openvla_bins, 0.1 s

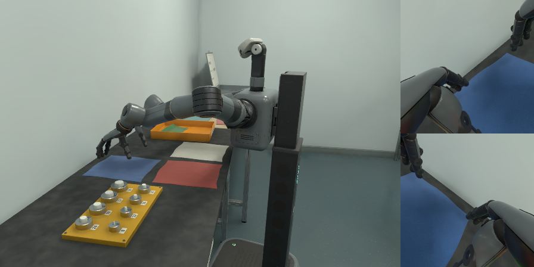R -322 50 1425, -1 98 22, -99 -3 13, 96, tips 17 -13 122, 29 105 124, 6 107 125, -18 107 121. L -356 89 1250, 0 94 34, 96 10 -26, 96, tips 17 13 122, 29 -104 124, 6 -107 125, -18 -107 121. Base. Camera 523, 2 -96 -28

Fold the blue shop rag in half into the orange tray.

126 131 122 128 129 128 254 128 128 128 128 128 128 128 128 128 128 128 128 126 131 123 128 127 128 255 128 128 128 128 128 128 128 128 128 128 128 128 128 128 128
